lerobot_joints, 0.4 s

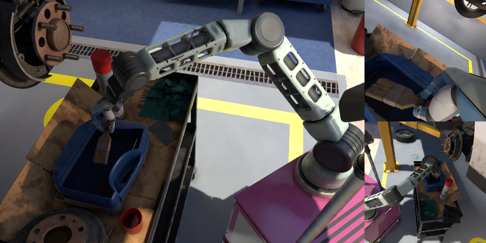R joints -17 48 79 78 -61 60 52, 629 588 967, -24 8 -97, 67 73 -10, 8, tips 13 25 104, 13 53 105, 5 38 52, -9 35 47, -18 35 42. Camera 20 681 1705, 54 -32 -78, -52 -85 -1
{"j1.pos": -17.0, "j2.pos": 47.7, "j3.pos": 78.8, "j4.pos": 77.7, "j5.pos": -61.3, "j6.pos": 59.8, "j7.pos": 52.3, "grip.pos": 11, "thumb_x.pos": 12.8, "thumb_y.pos": 24.6, "thumb_z.pos": 104.0, "index_x.pos": 12.9, "index_y.pos": 53.1, "index_z.pos": 104.9, "middle_x.pos": 5.2, "middle_y.pos": 38.1, "middle_z.pos": 52.4, "ring_x.pos": -8.7, "ring_y.pos": 35.2, "ring_z.pos": 47.0, "little_x.pos": -18.3, "little_y.pos": 35.2, "little_z.pos": 42.5}

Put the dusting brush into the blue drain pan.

{"j1.pos": -21.0, "j2.pos": 47.9, "j3.pos": 76.8, "j4.pos": 75.2, "j5.pos": -61.8, "j6.pos": 61.1, "j7.pos": 52.4, "grip.pos": 0, "thumb_x.pos": 17.2, "thumb_y.pos": 58.4, "thumb_z.pos": 87.0, "index_x.pos": 19.8, "index_y.pos": 20.1, "index_z.pos": 85.9, "middle_x.pos": 5.2, "middle_y.pos": 38.2, "middle_z.pos": 52.3, "ring_x.pos": -8.9, "ring_y.pos": 35.3, "ring_z.pos": 46.9, "little_x.pos": -18.0, "little_y.pos": 35.2, "little_z.pos": 42.3}
